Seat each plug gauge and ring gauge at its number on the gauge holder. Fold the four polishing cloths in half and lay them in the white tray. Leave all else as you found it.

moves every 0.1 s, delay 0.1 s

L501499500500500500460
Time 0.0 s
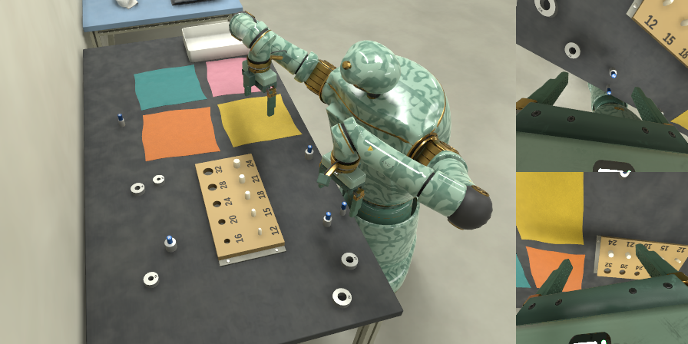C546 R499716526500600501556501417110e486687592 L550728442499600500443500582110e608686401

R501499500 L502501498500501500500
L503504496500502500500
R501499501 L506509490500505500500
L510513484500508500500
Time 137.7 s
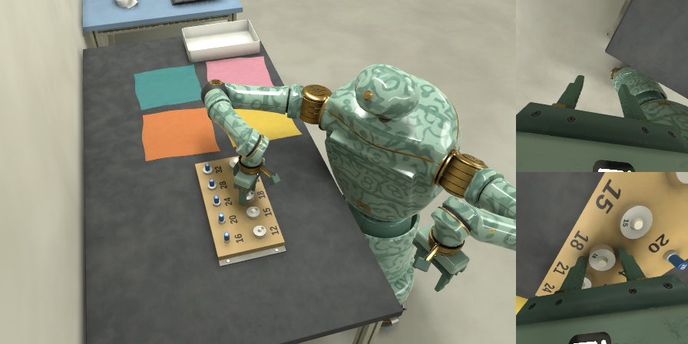C546 R490765476492600504458500409060e465717540 L597736389501600500450501587060e665703388

R500493500 L489503512500511500500
R501486501 L486503515500514500500
R501480501 L484504517500516501500
R501475501 L483504518500516501500
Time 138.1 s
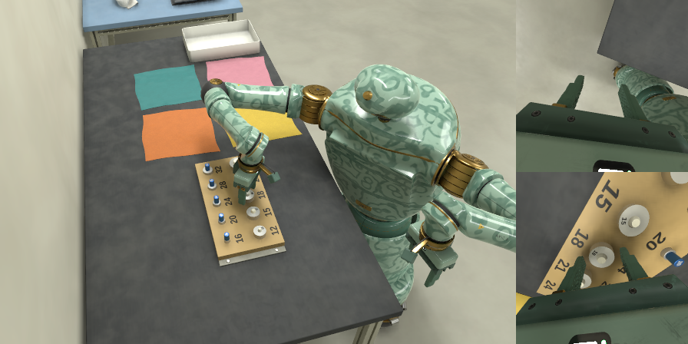C546 R490762476492600504458500409060e465716539 L592737394501600500464501593060e661703387

R502473500 L484504518500516500500
R505472498 L484504518501517500500
R510474496500501500500 L483504518501517500500
R516480492499503499500 L483504518500516501500
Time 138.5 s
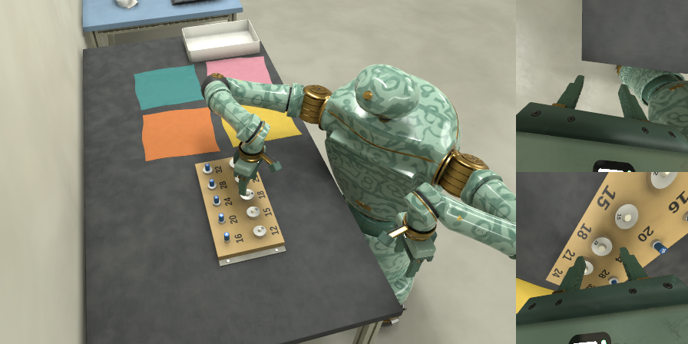C546 R491751475492600504458500409060e466710538 L585739401501600499487501599060e653703385

R521486489499506498500 L483504518500516501500
R524493487499506498500 L483504518501517501500
R526497486499506498500 L483504518501517500500
R526500486499506498500 L483504518500516500500
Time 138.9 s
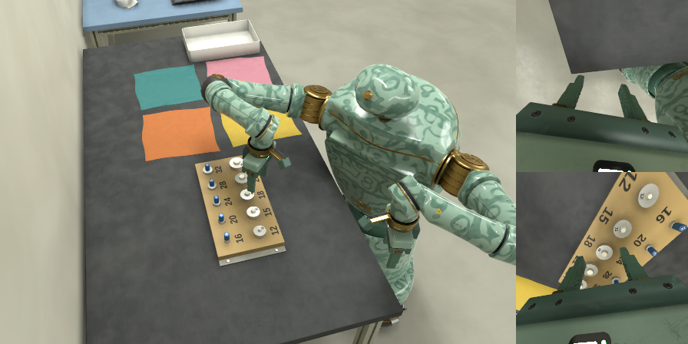C546 R499745471494600503452500412060e467707530 L578741409500600500511500599060e643703383

R526500486498505498500 L483504518500516500500
R526500486498505498500 L484504517500516501500
R526499486499505498500 L483504518500517501500
R526499486499506498500 L483504518500517501500
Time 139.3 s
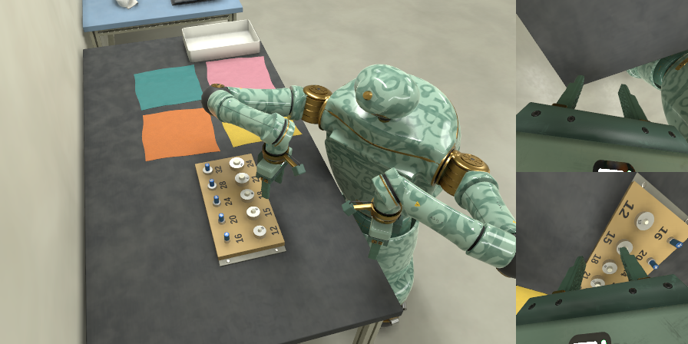C546 R510745465497600502445499416060e468708519 L571743416500600500534500594060e632704382

R525499486499505498500 L483504518501516500500
R523500487499505499500 L485503516501514500500
R520500489499504499500 L488503513500512501500
R515500493499503499500 L492502510500509501500
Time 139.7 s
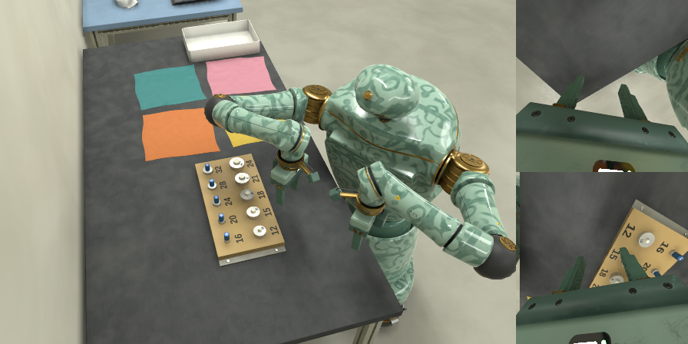C546 R520745458499600501439500421060e471708508 L564744423501600500555500583060e622706383

R509499496499502499500 L495501507500506500500
R504499498 L497500503500503500500
hold
hold
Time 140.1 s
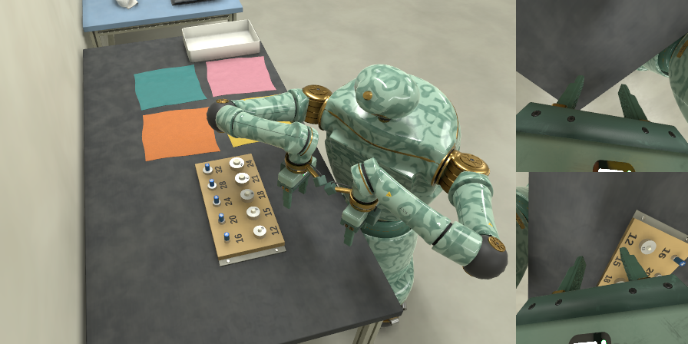C546 R524745456500600500436500423060e473709504 L561745426500600500563500577060e617707384

hold
hold
B498496495
B494489486
B489480474
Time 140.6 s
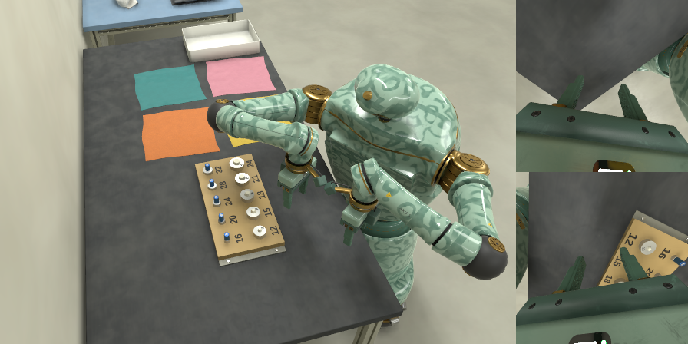C546 R524745456500600500436500423060e473709505 L561745426500600500564500577060e617707384

B485473464
B480466455
B477461448
B474456442
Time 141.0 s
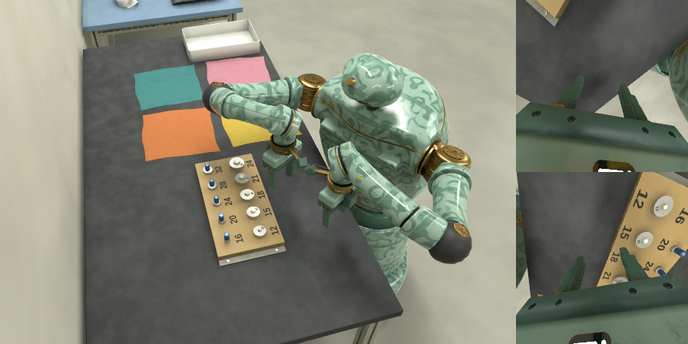C546 R513745477500600500429500430060e467709530 L547745444500600500571500571060e599707396

B472453437
B470450433
B469449431
B469449432
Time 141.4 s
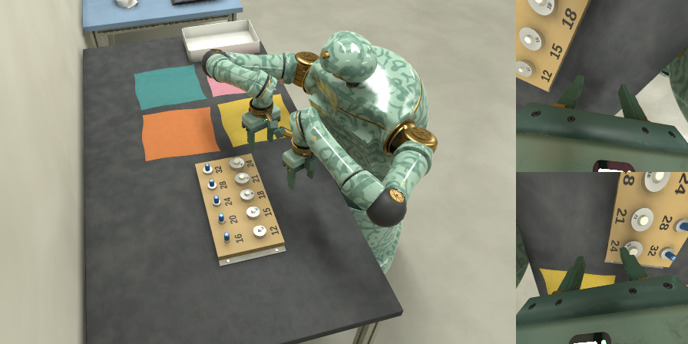C546 R499745518500600500417500444060e464709578 L527745479500600500582500557060e569707422

B470451435
B472453438
B474457443
B478463451
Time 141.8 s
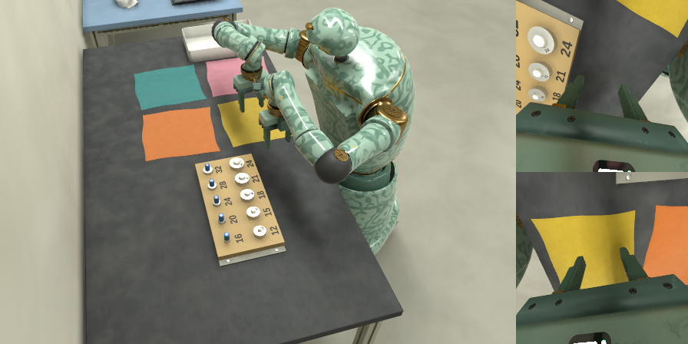C546 R493745563500600500408500461060e470709629 L512745520500600500592500540060e543707456

B482469460
B487476469
B491484478
B496492489
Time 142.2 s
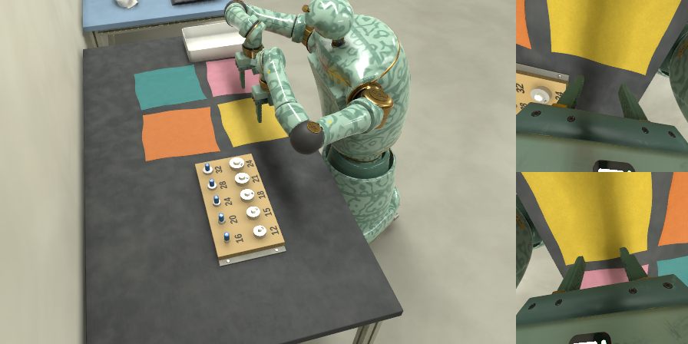C546 R494745593500600500404500472060e479709661 L507745547500600500596500528060e530707480

hold
hold
hold
hold
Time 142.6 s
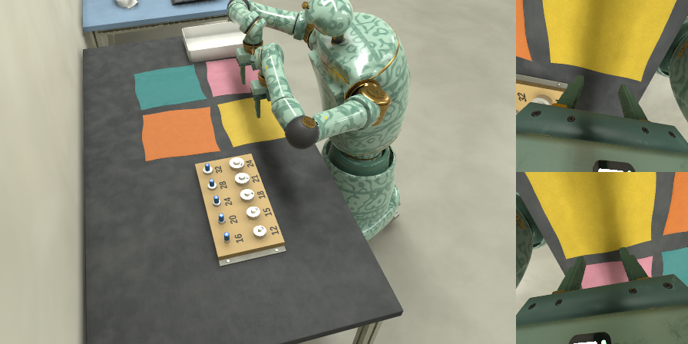C546 R494745597500600500403500474060e480709665 L507745551500600500596500526060e528707484

R501502501 L500502501
R500507501 L499506501
R499514502 L499513502
R498519503 L498518503
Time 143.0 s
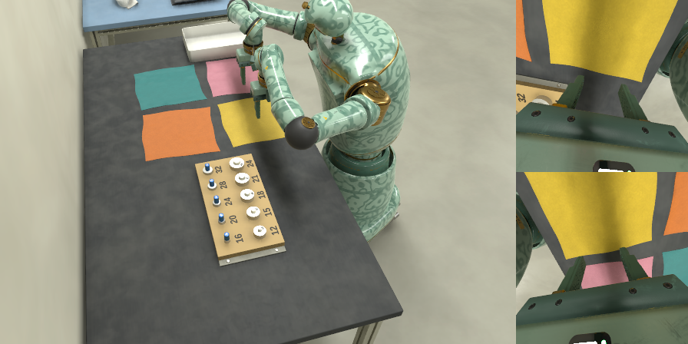C546 R494746597500600500403500474060e480710666 L507746551500600500596500526060e528708484

R498524503500499501500 L497523504500499500500
R498528503 L496527505
R498530504 L497528504
R498529503 L498527504500500501500e496526502
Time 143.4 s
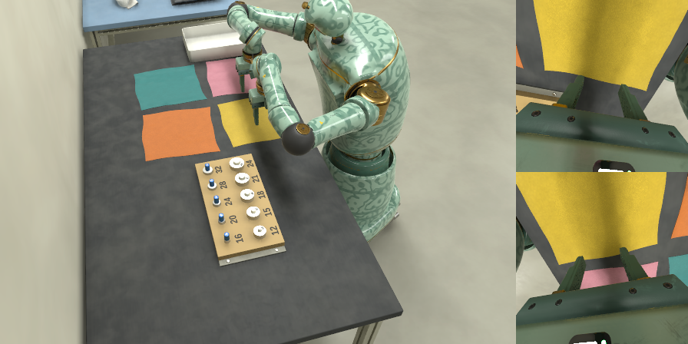C546 R493756598499600500404499473060e480716668 L505756553500600500596500527060e526715485

R499526502 L498525503
R500523501 L499522501
R500516501 L500515500
R500510500 L501509500
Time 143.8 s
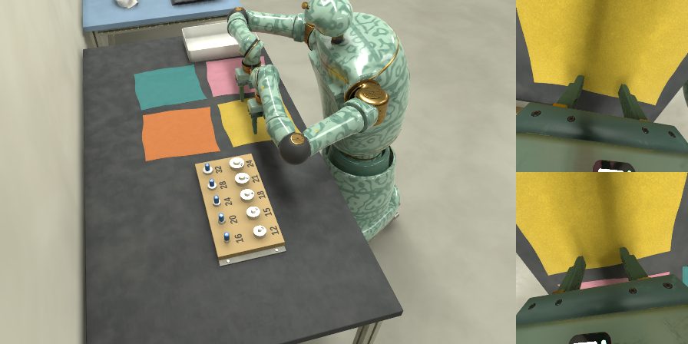C546 R492768599499600500404499473060e480723670 L504767554500600500596500527060e525725486

hold
R501501500 L501501500
hold
hold
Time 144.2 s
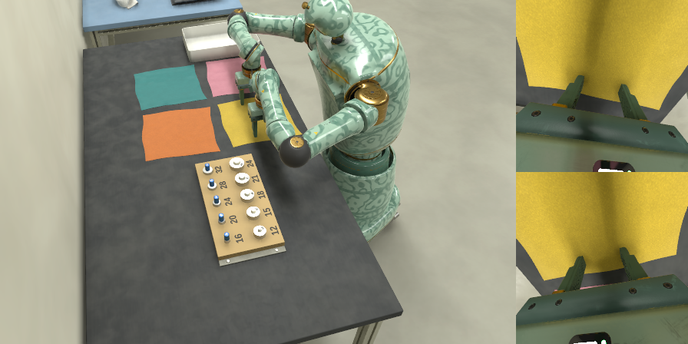C546 R492771599499600500404499473060e480724670 L504769554499600500596501527060e525727485

hold
R500500500 L501500500
R500501500 L501501500
R501502500 L500502500
R501503500 L500502500
R501503500 L501502501
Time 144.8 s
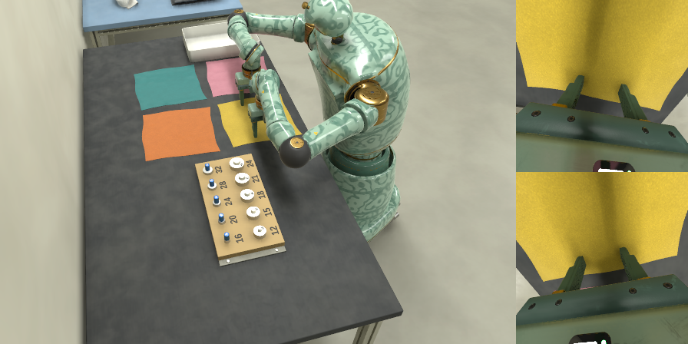C546 R492771599499600500404499473060e480725670 L504770554499600500596501527060e525727485

R500503500 L501502501
L500502500
hold
R500502500
hold
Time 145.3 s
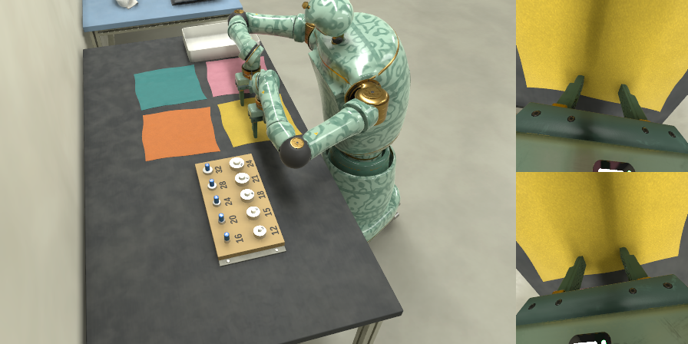C546 R492772599500600500404500473060e480725670 L504770554499600500596501527060e525728485

hold
hold
R501502500500500500500
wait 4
R501502500500500500497 L501502500500500500497
hold
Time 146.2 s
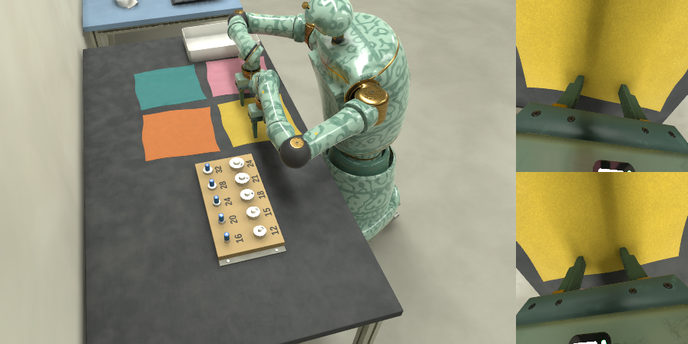C546 R492772599500600500404500473060e480725670 L504770554499600500596501527060e525728485

L500502500500500500497
R500502500499500500497
L500502500500500500497
R499503500500500501497
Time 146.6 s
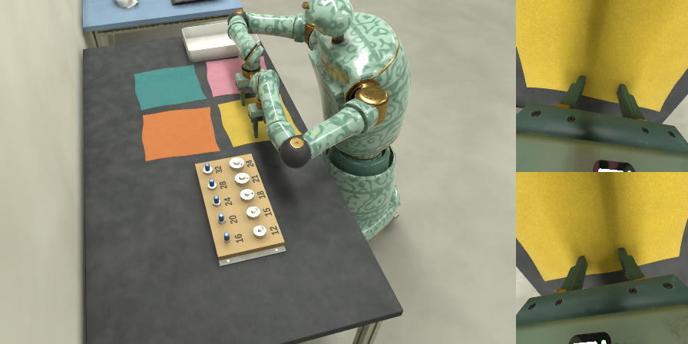C546 R493772599500600500404500473055e480725670 L504770554499600500596501527055e525727486

L500502500500500500497
R499502500500500500497
L500502500500500500497
R499502500499500501497
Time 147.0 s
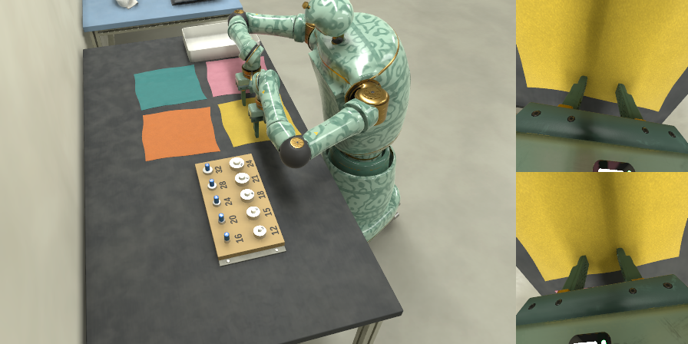C546 R493772599500600501404500473050e480725670 L504770554499600499596501527050e525727486

L500502500500500500497
R500503500500500500497
L500502500500500500497
R499502500500500500497
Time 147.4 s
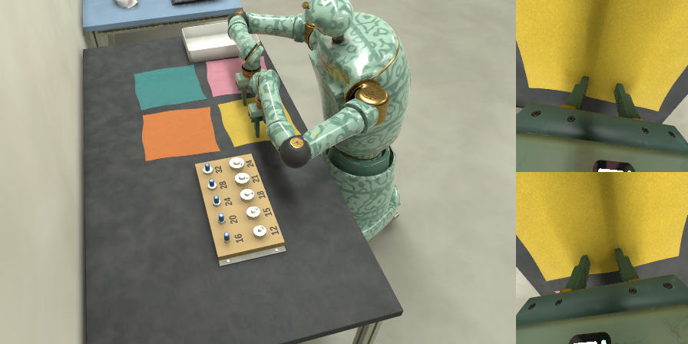C546 R493772599500600500404500473045e480725670 L504770554499600499596501527045e525727486

L500502500500500500497
R499502500500500501497
L500502500500500500497
R500503500500500500497
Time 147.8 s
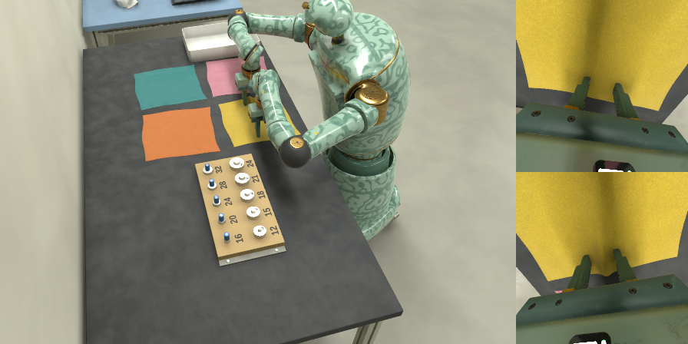C546 R493772599500600500404500473040e480725670 L504770554499600499596501527040e525727486

L500502500500500500497
R499502500499500500497
L500502500500500500497
R500503500500500501497
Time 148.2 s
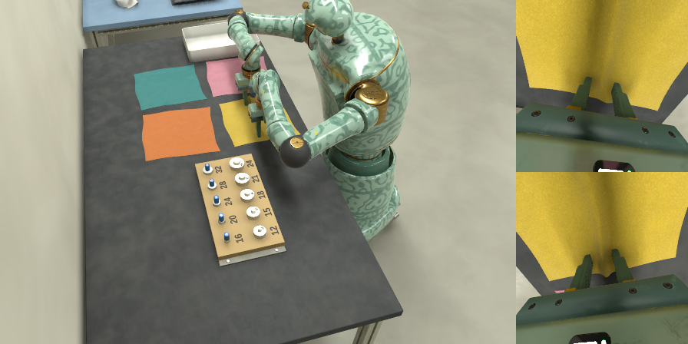C546 R493772599500600500404500473034e480725670 L504770554499600499596501527036e525727486

L500502500500500500497
R499502500500500500497
L500502500500500500497
R499503500500500500497
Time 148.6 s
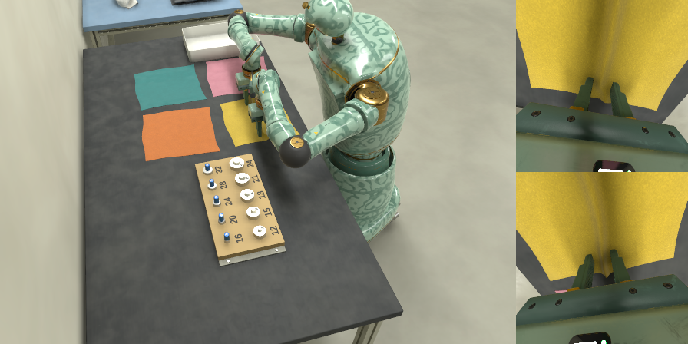C546 R493772599500600500404500473029e480725670 L504770554499600499596501527031e525727486

L500502500500500500497
R499502500500500501497
L499502500500500500497
R500503500500500500497
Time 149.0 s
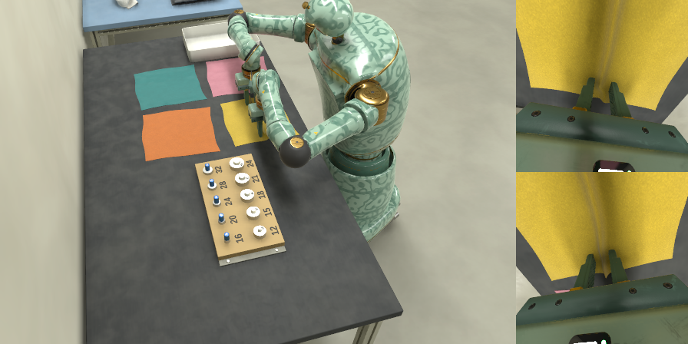C546 R493772599500600500404500473024e480725670 L504770554499600499596501527026e525727486

L500502500500500500497
R499502500499500500497
L500502500500500500497
R500502500500500501497
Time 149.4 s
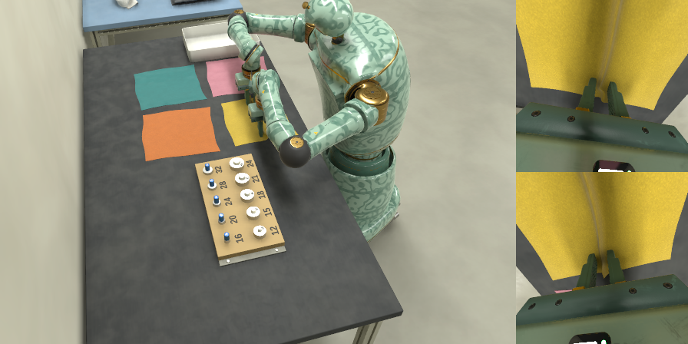C546 R493772599500600500404500473019e480725670 L504770554499600499596501527021e525727486

R500503500 L500502499501500500497
R499503500500500500497
L500502500500500500497
R499502500500500500497
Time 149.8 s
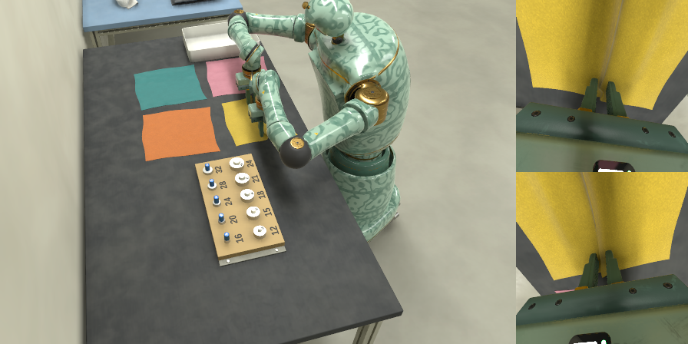C546 R493772599500600500404500473014e480725670 L504770554499600500596501527016e525728485

L500503500500500500497
R500502500500500500497
R500503500 L500502500500500500497
R500503500500500500497
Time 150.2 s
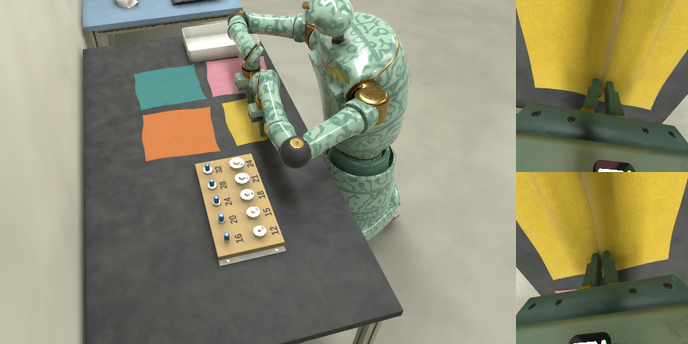C546 R493772599500600500404500473008e480725670 L504770554499600500596501527012e525728485

L500502500500500500497
R500502500
hold
hold
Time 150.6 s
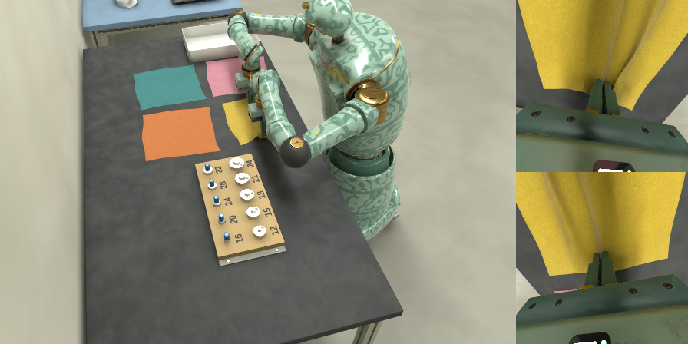C546 R493772599500600500404500473003e480725670 L504770554499600500596501528003e525727486

hold
R500503500
hold
hold
R500502500
hold
hold
hold
R500503500
hold
hold
R500502500 L500503499
hold
L500502499
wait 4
R500500500 L500499500
R500496500 L500496500
R501489500 L500489499
R501482500 L500482499
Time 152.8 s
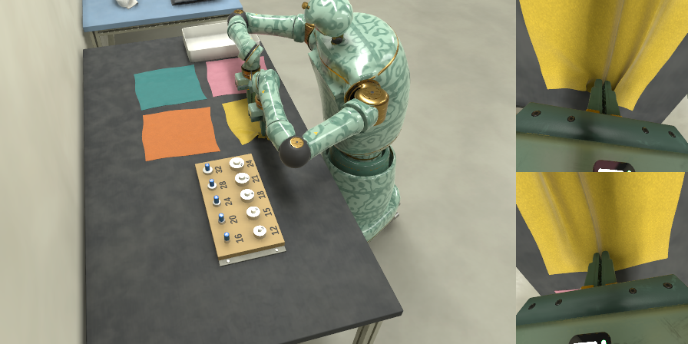C546 R492771599500600500404500473003e480725670 L504770554499600500596501528002e525727486

R501477500 L500477500
R500475500500499500500 L500476501
R501474501 L500474500
R501474500 L500473500
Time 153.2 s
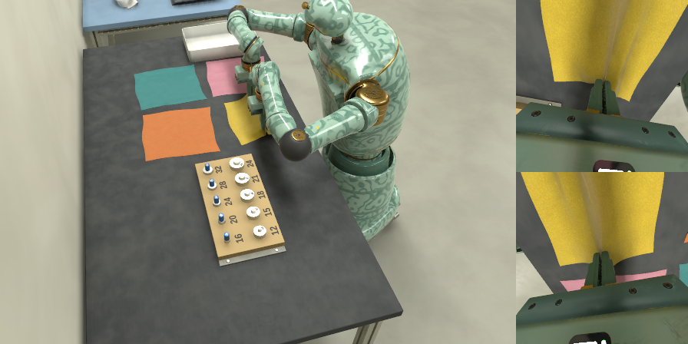C546 R492763599500600500404500473003e480719669 L504761554499600500596501527002e525719486

R501474500 L500474500
R501474500500500500500 L500474500e501482503
R501474500 L500474500e502483502
R501474500 L500474500e502481504
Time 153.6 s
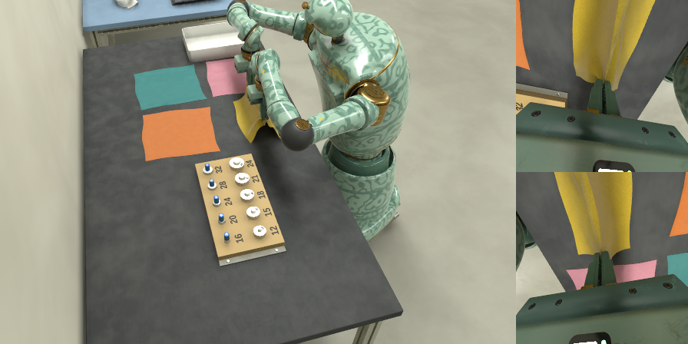C546 R493752599500600500404500473003e480712669 L504750554499600500596501527002e525710486

R501474500 L500474500500499499500
R500474500 L500474500
R501476500 L500477500
R501479500 L501480500
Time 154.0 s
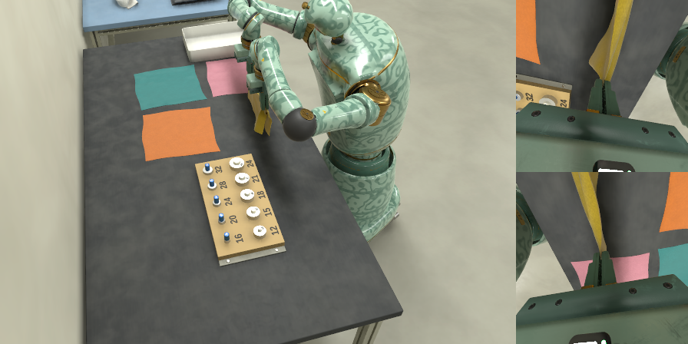C546 R492741599500600500404500473003e482705668 L504739554500600500596500528002e527702488

R501485500 L501485500
R500491500 L500491501
L500496501
hold
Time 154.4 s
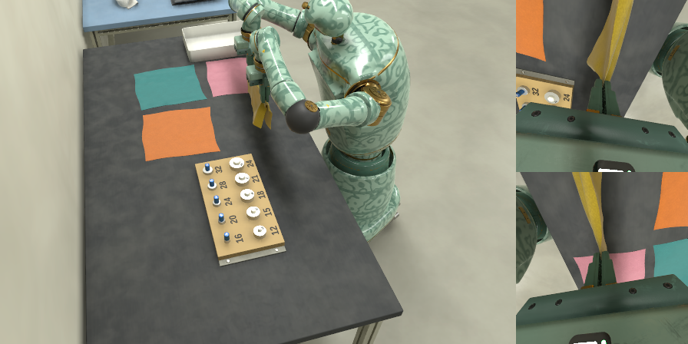C546 R493734599500600500404500473003e483700667 L504733554500600500596500528002e528697488

hold
hold
hold
hold
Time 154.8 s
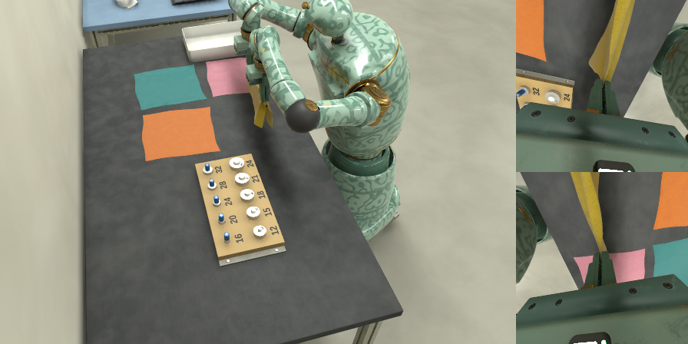C546 R492734599500600500404500473003e483700667 L504733554500600500596500528002e528697489

hold
hold
hold
hold
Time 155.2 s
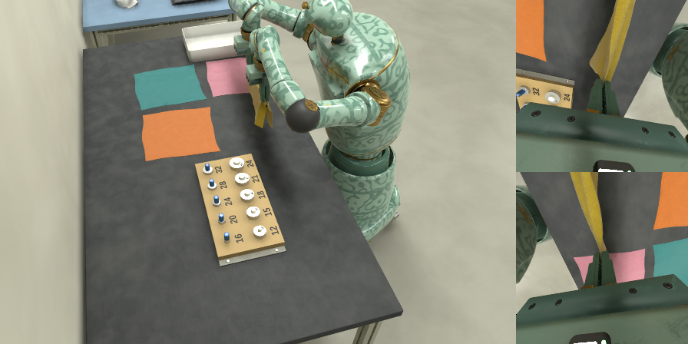C546 R492734599500600500404500473003e483700667 L504733554500600500596500528002e528697489

hold
hold
hold
hold
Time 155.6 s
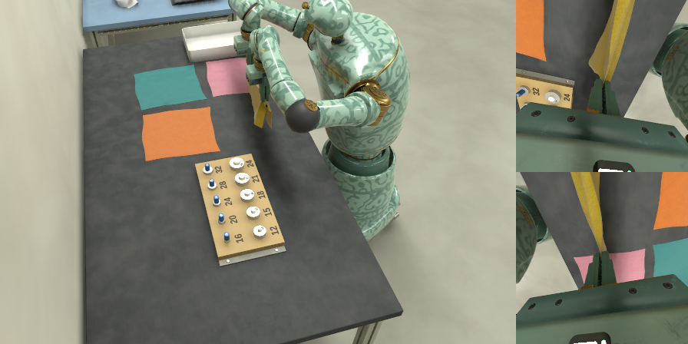C546 R492734599500600500404500473003e483700667 L504733554500600500596500528002e528697489

hold
hold
hold
hold
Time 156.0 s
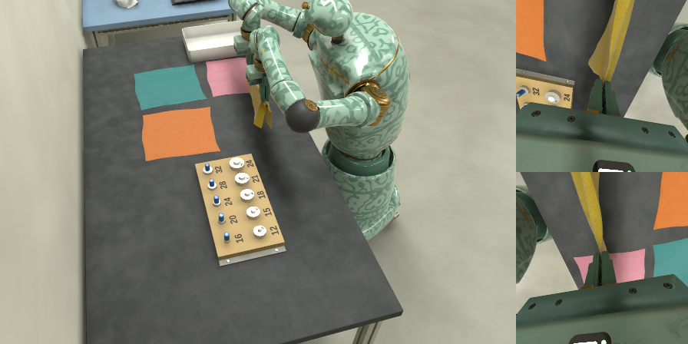C546 R492734599500600500404500473003e483700667 L504733554500600500596500528002e528697489

hold
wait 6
R501499500499501501500 L499499499500502500500
R502498500499503501500 L497499498500503500500
R502498500500505500500 L495499497500505501500
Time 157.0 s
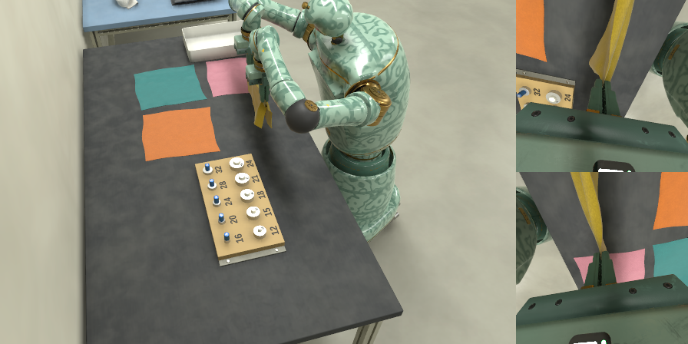C546 R493734599499600499403499474003e483700667 L503733554500600500596500526002e528697489

R503498499500507500500 L492498496500508501500
R504497498500510500500 L488497495500510500500
R505496497500512500500 L485497494499512500500e499500501
R505496496500513500500 L484497494499513500500e497500504
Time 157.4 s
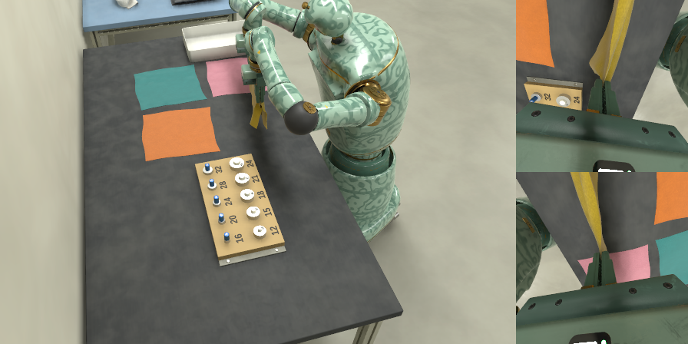C546 R494733598499600499401499486003e483700667 L499732552500600500599500515002e527698489

R505496495500514500500 L484496494500514501500e498501502
R505496495500514500500 L483496495500514501500e499499502
R505496495500514500500e498503491 L483496495500514500500e497499504
R505496495500514500500 L483496496500514500500e496499506
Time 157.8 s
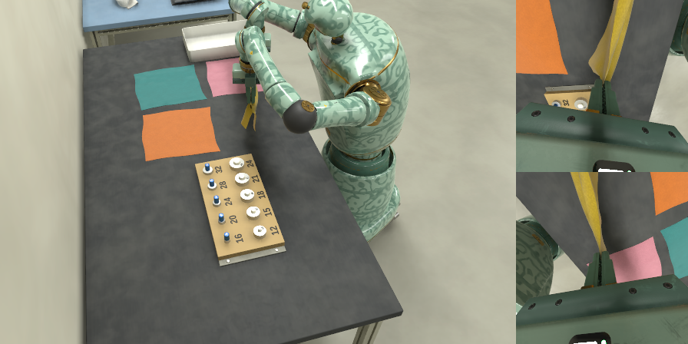C546 R495732596499600500400499505003e482700664 L491730550499600500600501495002e527698490

R505497494500514499500 L483497496500513500500e496501505
R505496493500513500500 L483496497500513501500e496499506
R506496493500513500500 L484496497500514501500e495500507
R505496493500513500500 L484496498500514501500e496498507
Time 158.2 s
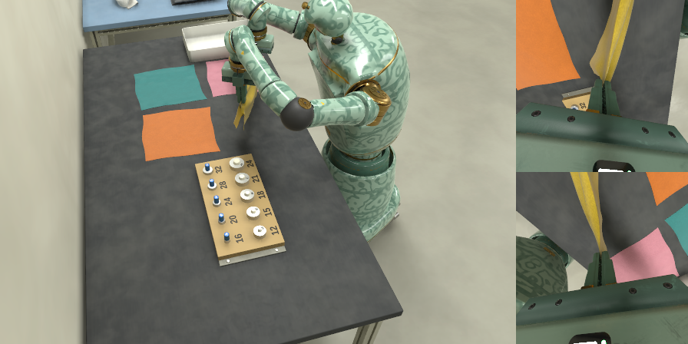C546 R497730593499600500403499525003e481701659 L484729548500600500597500475002e525698492

R504496492500514500500 L484496498500513500500
R504496491500514500500 L484496499500513500500
R505496490500513500500 L484496500500513501500e495497510
R504496490500513500500 L484496500500513501500
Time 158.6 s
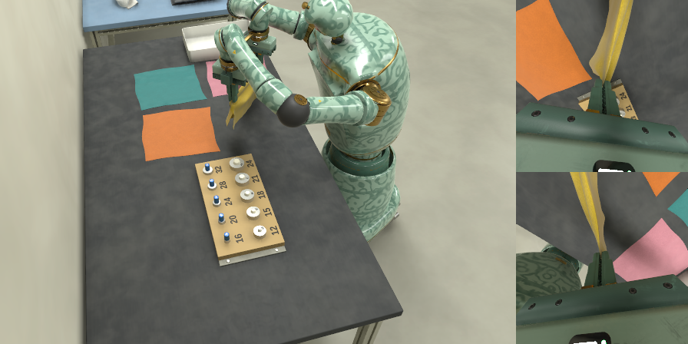C546 R499729589499600500410499544003e481700655 L477728548500600501590500456002e523698496

R504496490500513500500 L485495500499514501500
R504496490500514500500 L485497501500514501500e494499511
R503496489499514500500 L485497501500513501500e494497512
R503496489499513500500 L486496501500513501500e494496513
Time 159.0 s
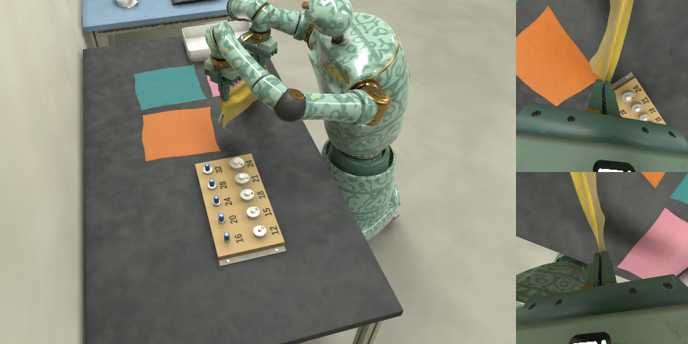C546 R500727585499600500421499561003e481700650 L470726548500600501580501439002e520697501

R503496489500513499500e503493490 L486495502500513500500e495497514
R503496488500513499500 L486495503500513501500e494500514
R502496488500513500500 L487496502499513501500e494501514
R502497489500511500500 L489497502499511501500
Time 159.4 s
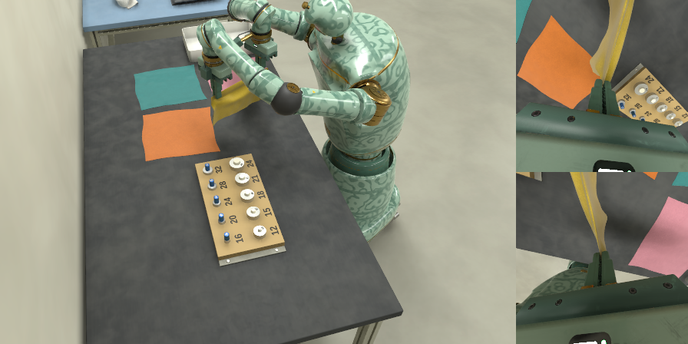C546 R500726580499600499434500575003e482698645 L465725549500600501567501425002e518696507

R502497492500509500500 L492497502500509501500
R502498495500506500500 L495498501500506501500
R501498497500503500500 L497499501500504500500
R501499499500501500500
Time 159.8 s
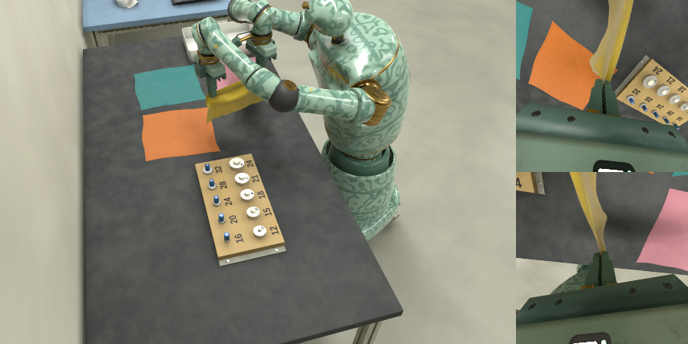C546 R501725576499600500443500582003e482697641 L461724550500600500557500418002e516697511

L499499500
hold
hold
hold
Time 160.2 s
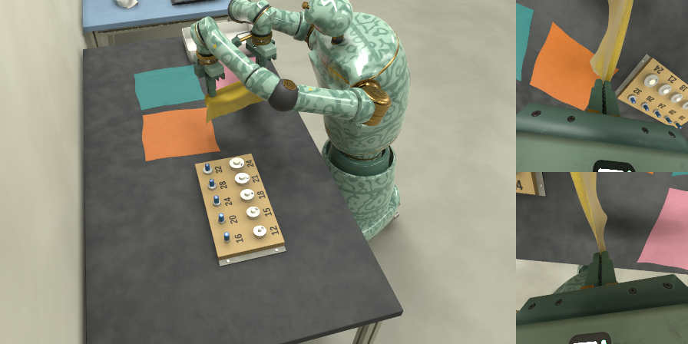C546 R500725576499600500444500583003e483697641 L461724550500600501556500417002e516697512

hold
hold
hold
B500497499
B501490494
